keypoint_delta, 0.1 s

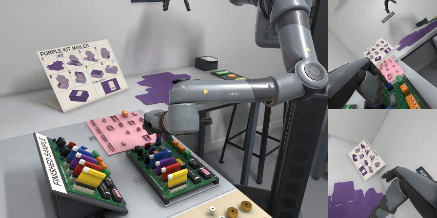R 64 103 1462, 0 100 0, -96 0 28, 96, tips 17 -13 122, 29 106 123, 6 107 125, -18 107 121. L -20 430 762, -18 92 36, 45 40 -79, 0, tips 23 -44 81, 23 -47 124, 6 -44 75, -13 -40 67. Base. Camera 1342, 0 41 91, 100 0 0

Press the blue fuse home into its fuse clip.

R500500500 L500506500500500500500500500t500500500i500501500m500500500r500500500 B500500500
